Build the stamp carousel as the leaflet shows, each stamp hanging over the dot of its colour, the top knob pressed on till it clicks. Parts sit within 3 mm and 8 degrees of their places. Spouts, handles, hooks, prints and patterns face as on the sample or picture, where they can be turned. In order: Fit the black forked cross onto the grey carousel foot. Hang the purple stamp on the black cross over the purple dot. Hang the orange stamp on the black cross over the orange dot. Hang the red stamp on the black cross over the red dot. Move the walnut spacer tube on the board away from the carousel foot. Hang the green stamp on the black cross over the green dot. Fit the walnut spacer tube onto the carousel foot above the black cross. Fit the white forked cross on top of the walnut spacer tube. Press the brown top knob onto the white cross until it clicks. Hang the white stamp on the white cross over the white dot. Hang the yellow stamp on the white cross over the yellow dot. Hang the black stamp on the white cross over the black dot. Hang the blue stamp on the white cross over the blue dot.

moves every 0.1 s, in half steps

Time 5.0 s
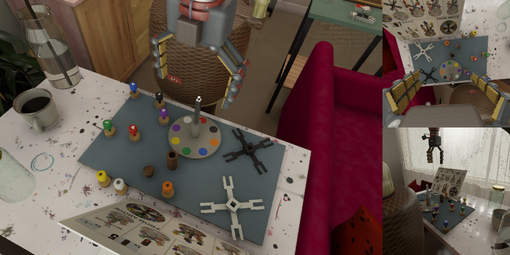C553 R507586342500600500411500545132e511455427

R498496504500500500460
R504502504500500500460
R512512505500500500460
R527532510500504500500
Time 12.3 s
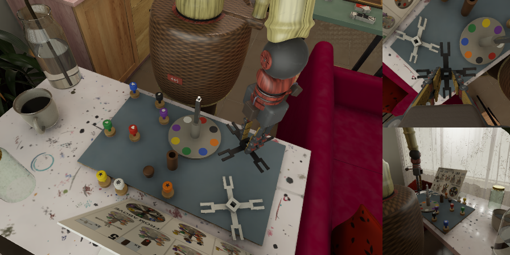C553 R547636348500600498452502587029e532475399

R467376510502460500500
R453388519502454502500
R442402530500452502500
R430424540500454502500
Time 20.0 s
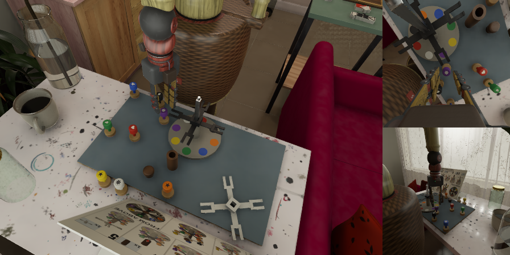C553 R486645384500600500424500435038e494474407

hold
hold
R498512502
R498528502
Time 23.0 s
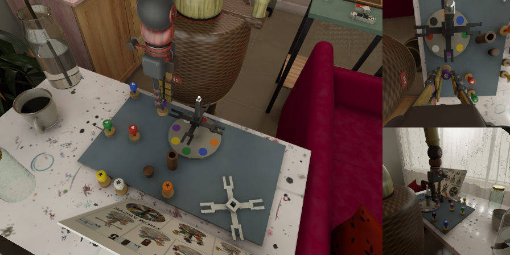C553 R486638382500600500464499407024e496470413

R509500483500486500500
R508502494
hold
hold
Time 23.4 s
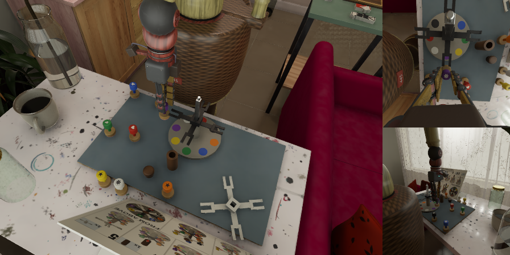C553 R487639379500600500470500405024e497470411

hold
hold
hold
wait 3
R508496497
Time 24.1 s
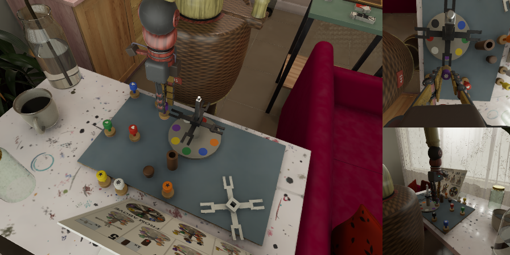C553 R487639379500600500470500405024e497470411

R520494493498500500500
R529494488
R533496488
R531500488
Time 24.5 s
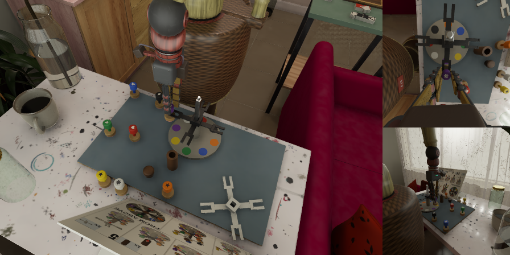C553 R493638377499600499470499405024e501470410

R526502492
R516504497
R506506500
hold
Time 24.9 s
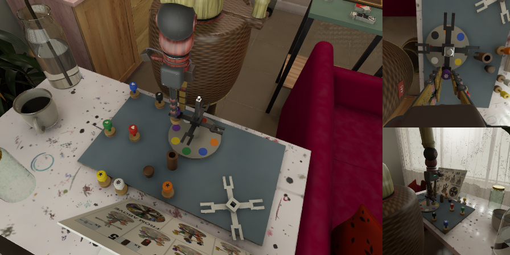C553 R497640375500600499470499405024e503471408

R500500502
R500498502
hold
R498498502500500500514
R498496502
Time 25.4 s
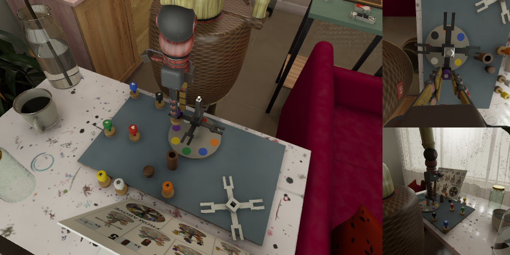C553 R497640375500600499470499405024e503472408

hold
hold
hold
R500498502
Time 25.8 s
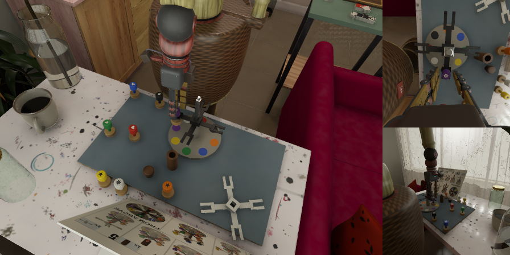C553 R497640375500600499470499405038e503472408

hold
hold
hold
R498484502
R498472502
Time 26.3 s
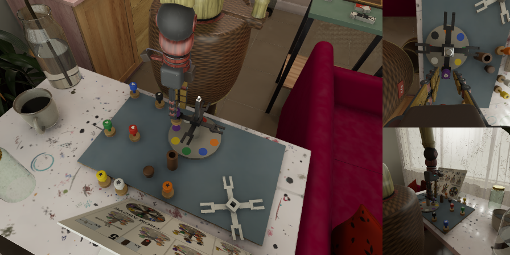C553 R497640375500600499470499405038e503471408

R500464496
R499464488
R495468460
R492476432
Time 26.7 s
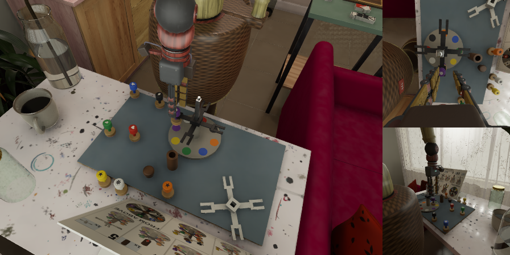C553 R496632369500600499470499405038e504468413

R488492403
R485504385
R486518379
R488528380
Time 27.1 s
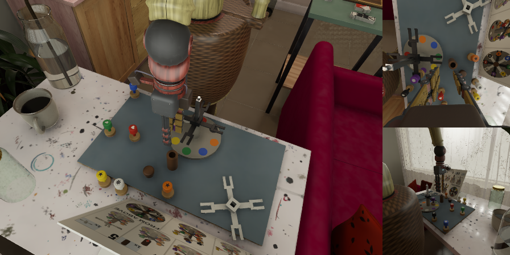C553 R494634345500600500470500405038e503474400

R491534386
R491534396
R495532416
R496528436
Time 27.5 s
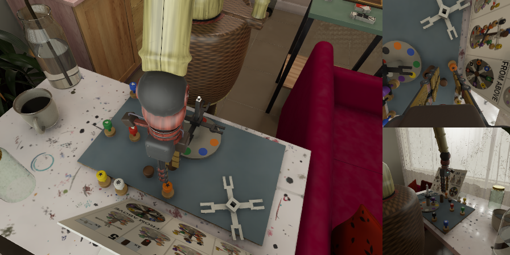C553 R493642324500600500470500405038e502485385

R498520462
R499514480
R500506494
hold
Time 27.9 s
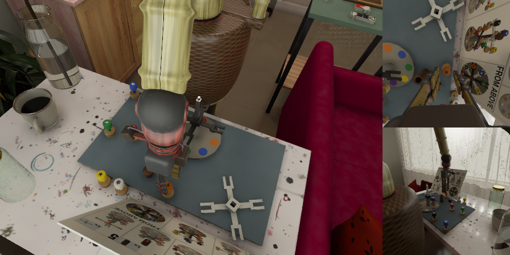C553 R493645320500600499470499405038e501490381

hold
hold
R498512502
R498526500
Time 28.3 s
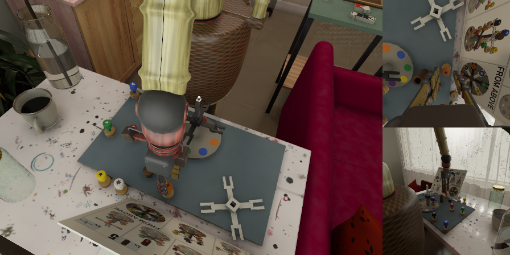C553 R493647320500600499470499405038e501491380

R500532502
R500522502
R500510504
hold
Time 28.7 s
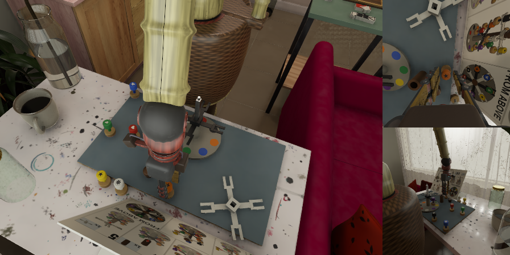C553 R493652320500600499470499405038e501494378

hold
R498496502500500500483
R498498502
hold
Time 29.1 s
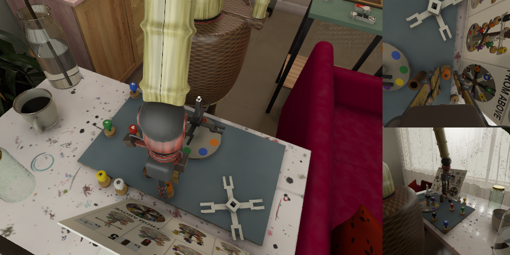C553 R493652320500600499470499405038e501495377

hold
hold
hold
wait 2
R500496502498500500495
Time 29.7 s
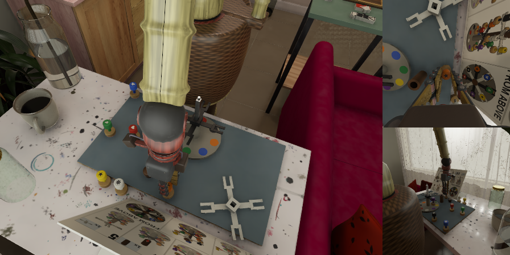C553 R493652320500600499470499405024e501495377

hold
hold
hold
hold
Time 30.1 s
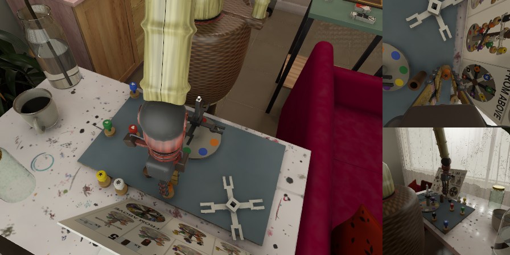C553 R493652320500600498470498405024e501494378

hold
hold
R500486504
R502474506
R515460513500502500500
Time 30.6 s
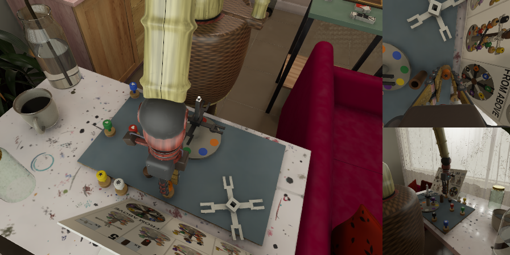C553 R493650320500600498470498405024e501493379

R534454524500506500500
R560450536500514500500
R583452549502522498500
R595458552502530498500
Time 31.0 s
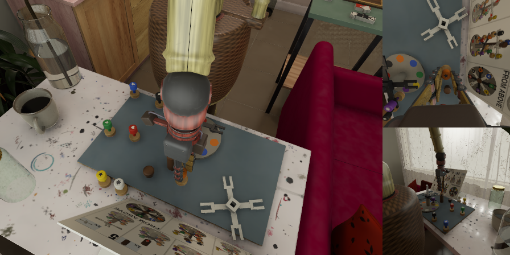C553 R505641327499600498461498408024e508484387

R600468554502536498500
R598478560502538498500
R595486568500538498500
R583494577500534498500
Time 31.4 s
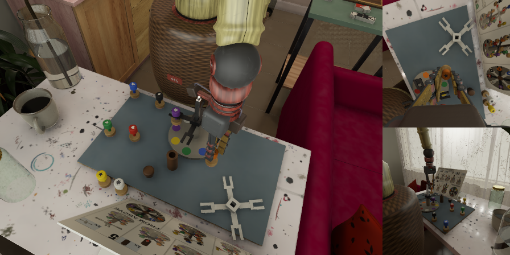C553 R523636337499600498441498419024e519477395

R569500582502528498500
R551502577502520498500
R534504566502512498500
R515506545
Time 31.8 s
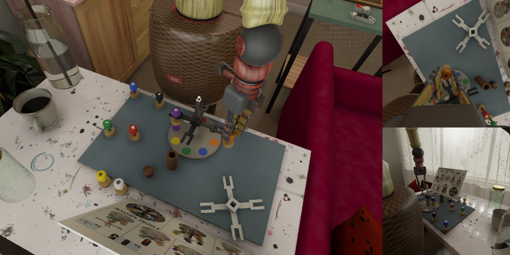C553 R537637355500600499427499432024e526474402

R504506528
R499502514
hold
hold
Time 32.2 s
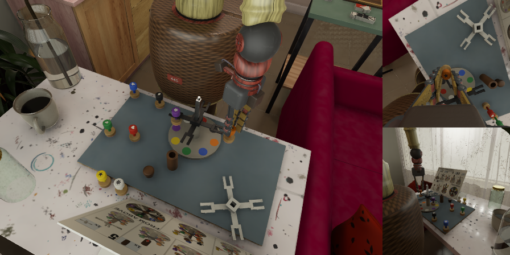C553 R537638358500600499427500432024e526474403

hold
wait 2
R488498507500502500500
R477498513
R469498518
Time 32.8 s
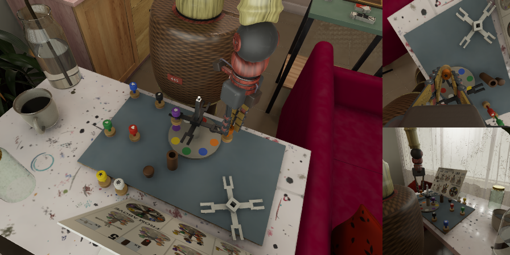C553 R535638359500600500426500433024e525474403

R467498518
R467500516
R473502514
R485506509
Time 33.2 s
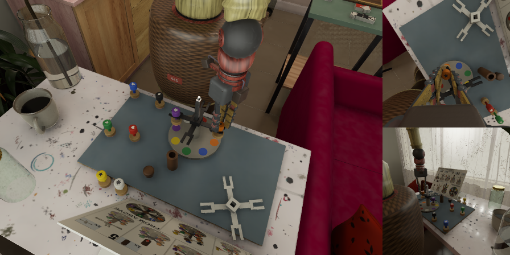C553 R528639362500600499426500433024e521474404

R494510504
hold
R500500502
hold
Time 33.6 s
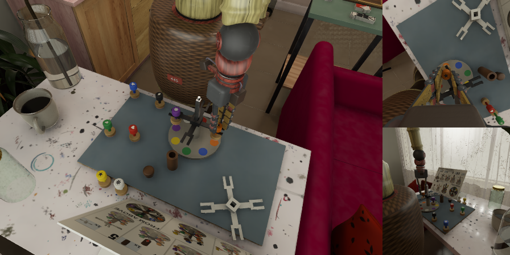C553 R528640362500600499426500433024e521475402

hold
R498498504500500500514
hold
hold
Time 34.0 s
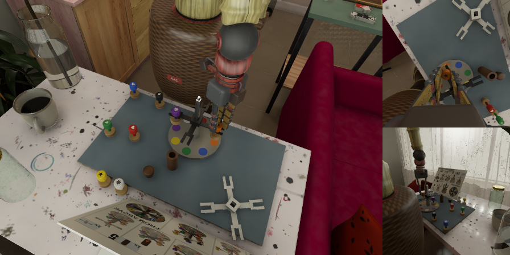C553 R528641362500600499426500433024e521475402

R500496502
hold
hold
hold
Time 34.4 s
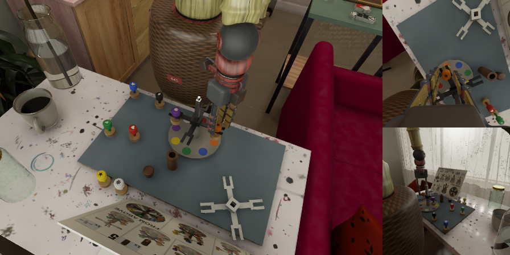C553 R528640362500600499426500433038e521475402

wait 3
R498484502
R498470502
R494464496
R483466489
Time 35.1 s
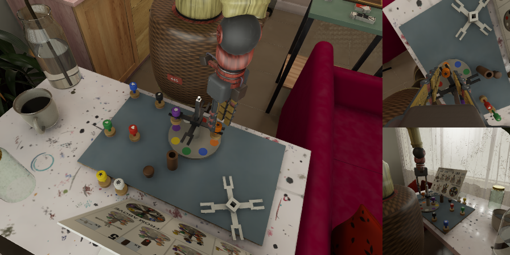C553 R527636362500600499426499433038e521472406

R460472468500498500500
R435478450500492500500
R414490447500482500500
R401500456498472500500
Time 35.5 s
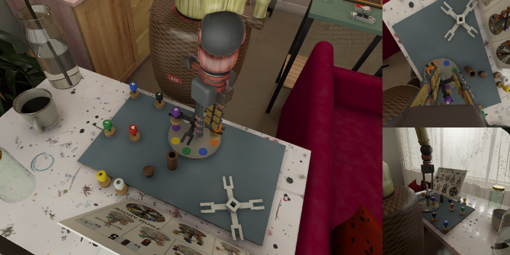C553 R516632352501600499430500428038e514471404

R388512479498464502500
R382520501498460502500
R381528526498460502500
R382530542498464502500
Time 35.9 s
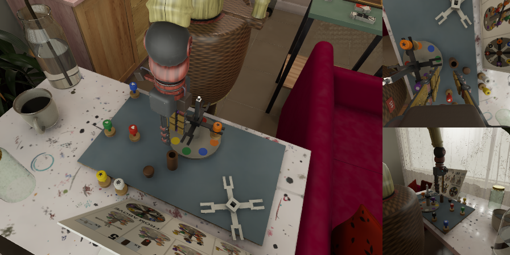C553 R492636350501600499452499412038e500475401

R387528557500474502500
R396526565500486502500
R414522560
R433520552
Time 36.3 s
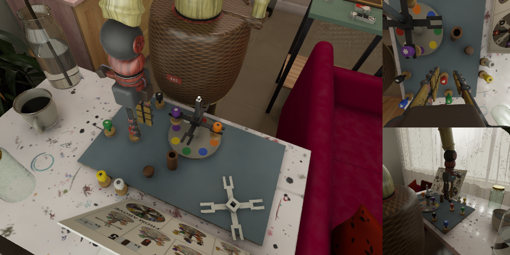C553 R470642361501600499463499407038e487478402

R456516537
R475512524
R491506509
hold
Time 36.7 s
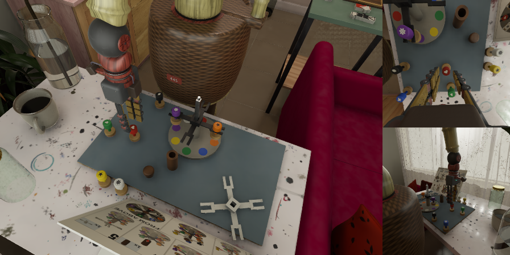C553 R463645366501600499463499407038e482480403

hold
hold
R500504504500500502500
R500512504
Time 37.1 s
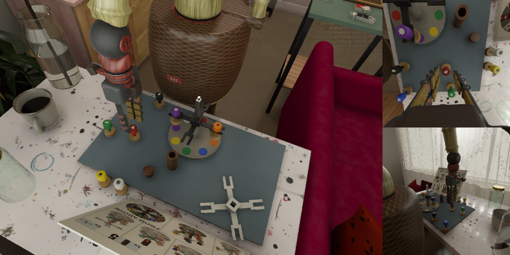C553 R463645366500600499463499407038e482480403

R500522502
R500526502
R500522502
R500512504
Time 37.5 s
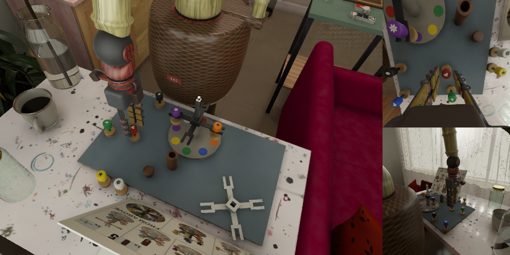C553 R464651366499600499463499407038e481484399

hold
R498498502
hold
R498498502500498500483
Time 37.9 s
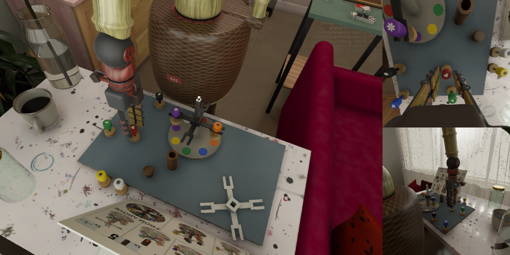C553 R463652366499600499463499407038e480484399

R500498502
hold
hold
hold
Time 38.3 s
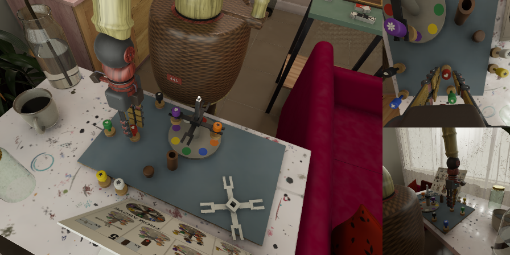C553 R464652366499600499464499407032e480484399

hold
hold
hold
R498496502500500500496
hold
hold
R500498502
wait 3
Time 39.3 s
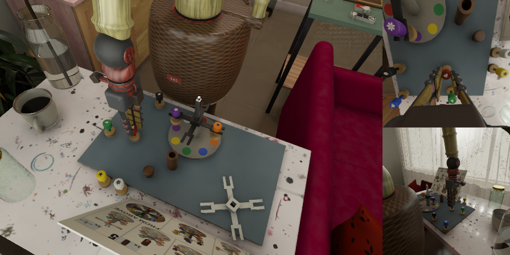C553 R463652366499600499464499407024e480485399

R500486502
R504474506498502500500
R519464519498508500500
R536462536500518500500
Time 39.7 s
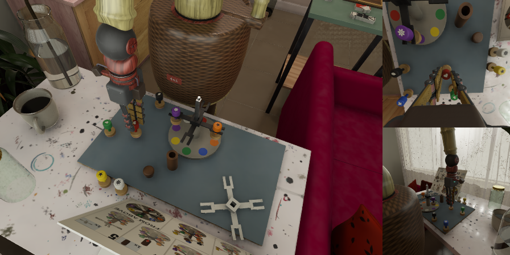C553 R466647368499600498460498408024e482481402

R551462551500540500500
R558462562500562498500
R556464567500580498500
R552466565502588498500
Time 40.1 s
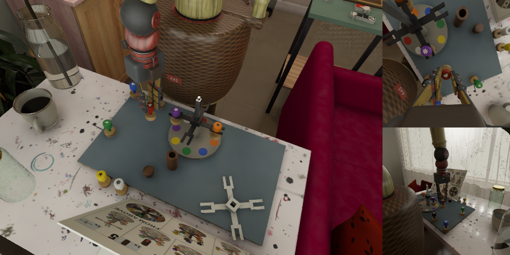C553 R477640381498600498423498436024e491472412

R554474557502592498500
R561480546500596496500
R568488536500598498500
R574492527500596498500
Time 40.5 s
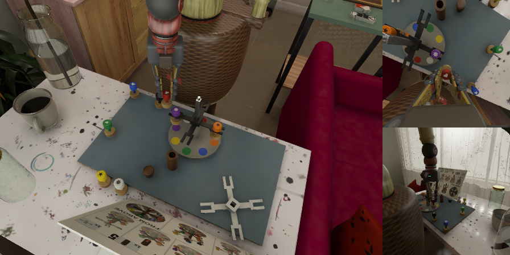C553 R491636390498600499400498500024e499468419

R577496521500594498500
R581500517500594496500
R587502515500588496500
R589502512500576498500e549500483
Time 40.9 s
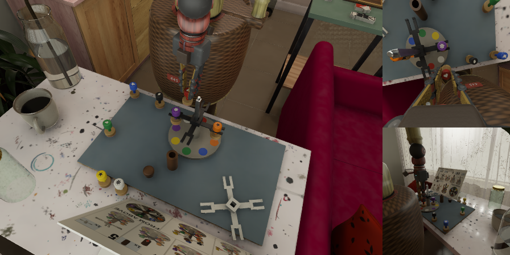C553 R506637393499600499416499554024e509467421

R585504511500556498500
R574504505498536498500
R554506503500518496500
R534504498
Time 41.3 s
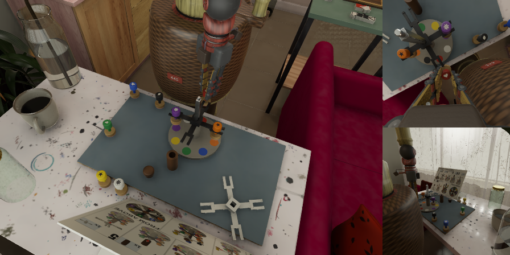C553 R521638394499600499435500576024e518467420

R514504499500502498500
R504500500
hold
R500496502
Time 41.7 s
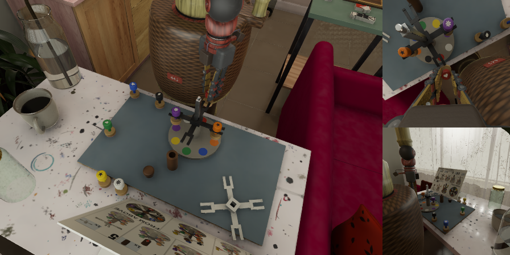C553 R523639394499600499436500577024e519468418

hold
hold
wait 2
R496498492
R493498482500500498500
